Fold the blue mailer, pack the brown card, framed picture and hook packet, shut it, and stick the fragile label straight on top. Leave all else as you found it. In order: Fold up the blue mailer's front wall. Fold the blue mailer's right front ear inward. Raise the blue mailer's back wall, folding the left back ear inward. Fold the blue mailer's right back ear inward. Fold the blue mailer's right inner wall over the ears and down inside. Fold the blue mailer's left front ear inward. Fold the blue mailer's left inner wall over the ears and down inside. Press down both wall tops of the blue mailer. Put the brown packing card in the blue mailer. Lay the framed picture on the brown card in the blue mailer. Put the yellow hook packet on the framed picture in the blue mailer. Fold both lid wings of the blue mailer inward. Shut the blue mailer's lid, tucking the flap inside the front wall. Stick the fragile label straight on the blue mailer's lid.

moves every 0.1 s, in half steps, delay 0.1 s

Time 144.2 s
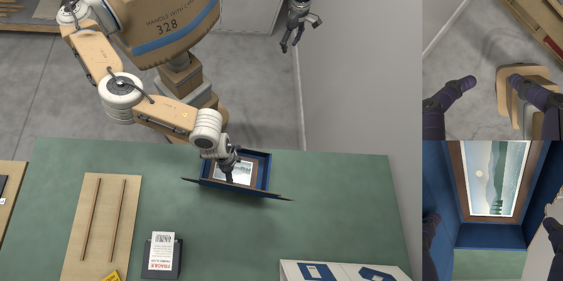C574 R520684281534594494519500598126t500428646i500571647e447607307 L575666398511598482426497433039t500528646i500472646e577585461

R397490534498520497500i500488500
R384490539498522497500t500510500i500489500
R376490539498524497500t500506500i500496500
R373492536498528497500t500505500i500495500e394498482
R373494529498530497500t500505500i500496500e400494492
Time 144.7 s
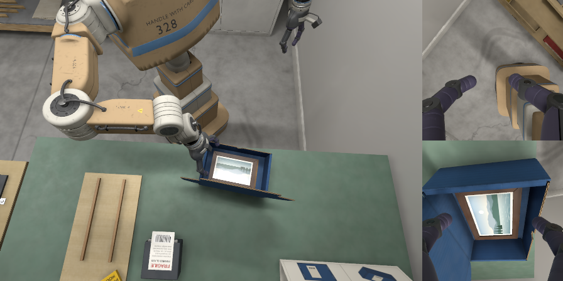C574 R495682290534593485536502593098t500443646i500557647e419607296 L575666398511598482426497433039t500528646i500472646e577586461

R369498522498532497500t500499500i500496500
R367500514498534497500t500501500
R367500507498536497500t500498500e400496515
R372502497498534497500t500504500i500491500e396496525
R373502487498532497500t500502500i500499500e386514535
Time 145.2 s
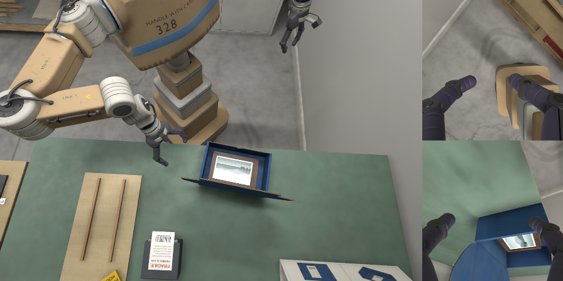C574 R462682294532590472562502579091t500446646i500553647e391607297 L575666398511598482426497433039t500528646i500472646e577586461

R383502465499526498500t500506500i500492500
R393502445498520501500t500500499i500504500
R401504431498516501500t500499500i500503500
R405502426497514499500
R408500427499512498500
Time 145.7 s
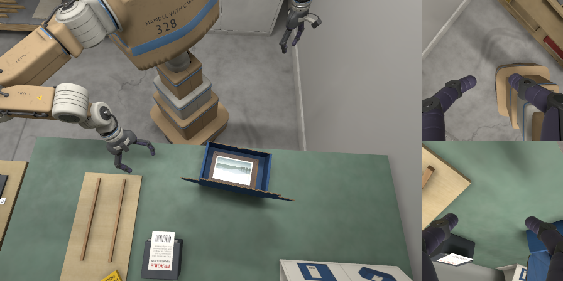C574 R432684283527589464577502564085t500448646i500550647e361614311 L574666398511598482426497433039t500528646i500472646e577585461

R408500427497512499500
R408500427497514499500
R409500426497514499500
R408500424496514498500e486510520
R407500425495514499500e493510511
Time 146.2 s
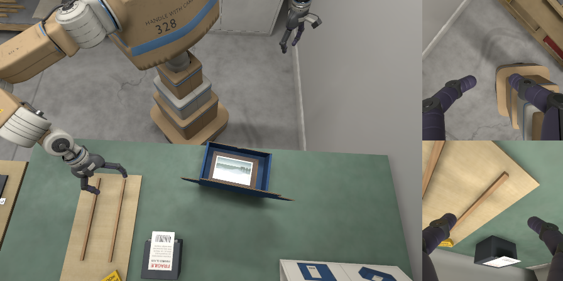C574 R408684264525589461584501554088t500447646i500552647e349618324 L574666398511598482426497433039t500528646i500472646e577585461

R410500428496512500500e500504500
R409500426497514499500e509498488
R411500425497514499500
R413498428497514499500
R418498433496512500500
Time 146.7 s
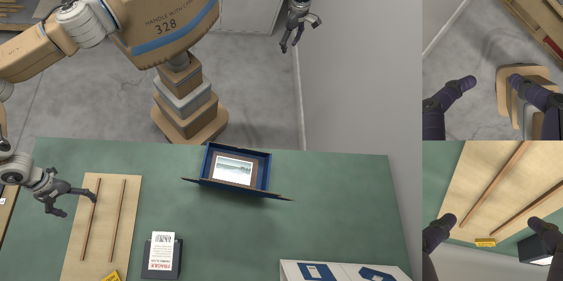C574 R383686243522588457590500544088t500447646i500552647e349619324 L574666398512598482426497433039t500528646i500472646e577586461

R429498440496510500500
R447498455497508502500
R464496468498508501500
R472496477498506501500
R475496478498504501500
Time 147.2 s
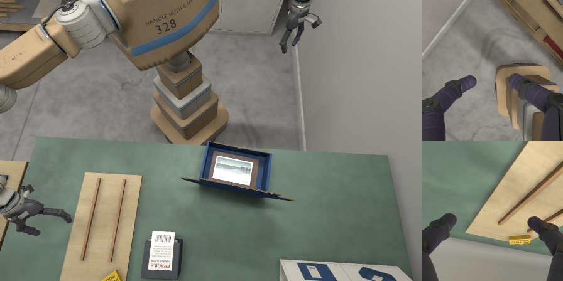C574 R365686230519587454593499537088t500447646i500552647e356616316 L574666398512598482426497433039t500528646i500472646e577586461

R473498479498504501500
R476498479498504501500
R484496489
R496494498500502500500
hold
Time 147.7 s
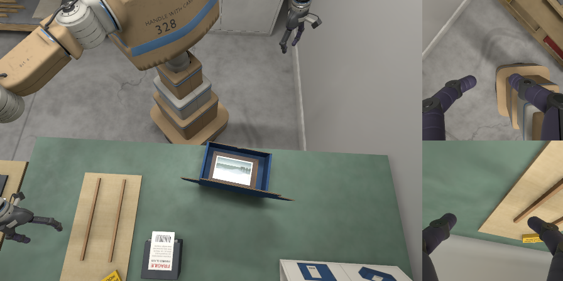C574 R359687224517587453594500534088t500447646i500552647e364616309 L574666398512598482426497433039t500528646i500472646e577586461

hold
hold
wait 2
R503496505
hold
R503496505
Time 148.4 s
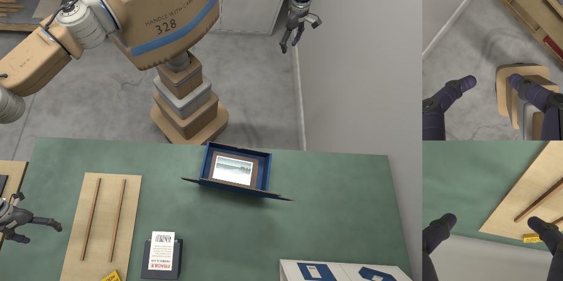C574 R359686224517587453594500534088t500447646i500552647e364616309 L574666398512598482426497433039t500528646i500472646e577586461

hold
hold
B501499503
B505493515
B512485532
